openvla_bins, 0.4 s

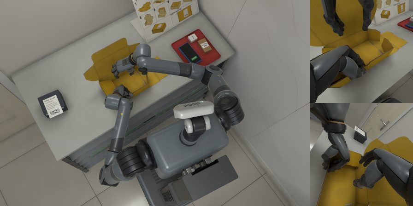R -167 -156 1553, -5 31 95, -99 11 -9, 57, tips 17 10 123, 27 84 125, 6 84 125, -16 84 121. L -147 -42 1610, 44 28 85, 38 80 -46, 0, tips 17 -37 122, 24 -52 124, 6 -52 123, -13 -50 120. Base. Camera 1572, 4 -33 -94

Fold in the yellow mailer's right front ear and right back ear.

73 152 134 136 104 64 154 128 128 128 128 128 128 128 128 128 128 128 128 128 128 128 128 128 128 0 128 128 128 128 128 128 128 128 128 128 128 128 128 128 128
